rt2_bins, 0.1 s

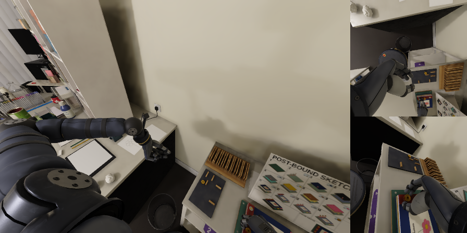R 353 -216 63, 0 0 -100, 62 78 0, 24, tips 15 27 124, 24 66 125, 7 67 125, -10 40 65, -22 38 59. L 388 235 305, 33 -81 -49, 19 -45 87, 17, tips 15 -31 125, 24 -62 126, 6 -63 125, -10 -40 66, -21 -39 60. Base. Camera 124 41 809, 67 37 -64, 48 -88 0

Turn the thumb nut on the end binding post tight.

0 128 127 128 128 128 147 191 128 128 128 128 128 128 128 128 128 128 128 128 128 128 128 128 128 128 128 128 128 211 128 128 128 128 128 128 128 128 128 128 128 128 128 128 128 128 128 128
